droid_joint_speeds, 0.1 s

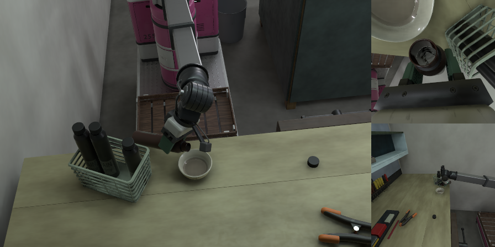R joints -3 103 262 255 -29 -97 133, 987 -26 83, 10 -48 -87, 70 -59 40, 43. Camera 1716 48 1015, -65 -2 -76, 6 99 -8

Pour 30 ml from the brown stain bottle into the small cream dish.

[0.00, 0.00, 0.000, 0.000, 0.00, 0.00, 0.00, 0.65]
